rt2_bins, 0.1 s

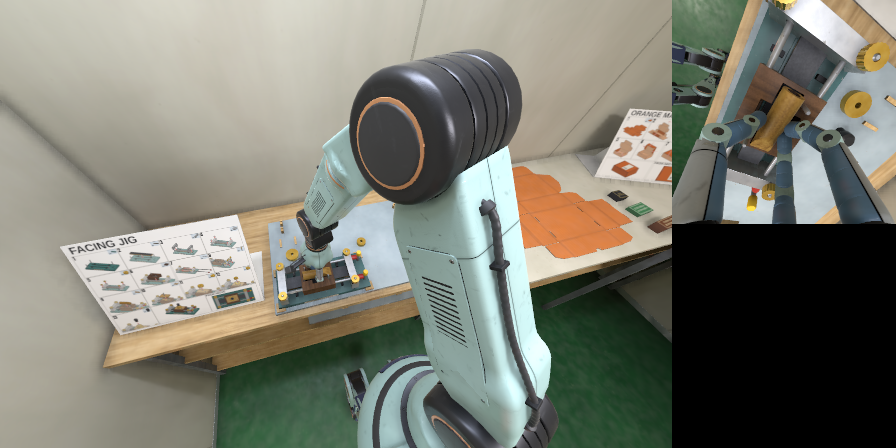R 374 175 88, 4 7 -100, 100 0 4, 17, tips 0 -32 150, 7 5 147, -7 5 147. Base. Camera 44 192 734, 59 -15 -79, -24 -97 0

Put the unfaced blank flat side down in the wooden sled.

0 128 129 126 124 128 128 251 128 128 128 128 128 128 128 128 128 128 128 128
